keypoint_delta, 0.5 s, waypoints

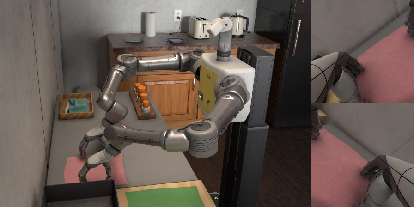R -255 836 1416, -1 100 0, -98 -1 -21, 74, tips 11 6 134, 25 96 136, 6 96 135, -11 96 131. L -218 836 1218, -2 100 -1, 98 2 21, 74, tips 11 -6 134, 25 -96 136, 6 -96 135, -11 -97 131. Base. Camera 853, 1 38 93, 100 -3 0

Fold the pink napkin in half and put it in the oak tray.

R501505500495499499504499501t500501500i500500500m500500500r500500500 L500504500504501502495501500t500499500i500501500m500500500r500501500 B500500500
